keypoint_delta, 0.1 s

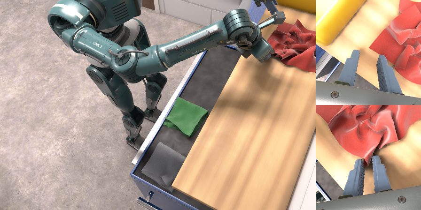R 229 730 583, 48 84 24, 46 -1 -89, 15. L 276 691 728, 53 85 -5, -9 0 -100, 30. Base. Camera 1417, -10 86 50, 99 12 0

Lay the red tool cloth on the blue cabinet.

R500500500504500493496500507 B500500500
